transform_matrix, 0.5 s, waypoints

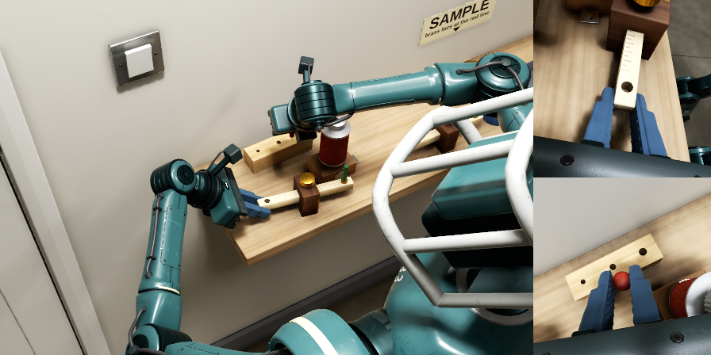R 591 -54 116, 56 -15 -82, -24 -97 1, 16. L 504 61 28, -13 -74 -66, -98 18 -1, 17. Base. Camera -217 445 1084, 56 -31 -76, -48 -88 1
right matrix: 0.795 -0.236 0.559 0.591 -0.185 -0.972 -0.146 -0.054 0.578 0.013 -0.816 0.116; gripper: 0.016
left matrix: -0.128 -0.983 -0.129 0.504 -0.651 0.182 -0.737 0.061 0.748 -0.011 -0.663 0.028; gripper: 0.017
base: 0.000 0.000 0.000

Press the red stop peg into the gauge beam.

right matrix: 0.768 0.355 0.533 0.556 0.302 -0.935 0.187 -0.022 0.564 0.017 -0.825 0.120; gripper: 0.000
left matrix: -0.130 -0.983 -0.128 0.504 -0.651 0.182 -0.737 0.061 0.748 -0.012 -0.663 0.028; gripper: 0.000
